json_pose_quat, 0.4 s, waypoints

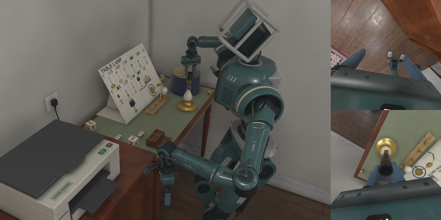R 149 -579 959, -1 0 -100, 98 19 -1, 34. L 418 302 880, 0 1 -100, 0 -100 -1, 110. Base. Camera 586 1262 1885, -13 -83 -54, -99 13 4
{"right": {"position": [0.149, -0.579, 0.959], "rotation": [0.001, -0.635, -0.772, 0.003], "gripper": 0.034}, "left": {"position": [0.418, 0.302, 0.880], "rotation": [0.003, -1.000, 0.000, 0.001], "gripper": 0.110}, "base": [0.000, 0.000, 0.000]}

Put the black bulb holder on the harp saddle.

{"right": {"position": [0.149, -0.579, 0.952], "rotation": [0.000, -0.636, -0.771, 0.004], "gripper": 0.029}, "left": {"position": [0.418, 0.301, 0.880], "rotation": [0.000, -1.000, 0.000, 0.000]}}
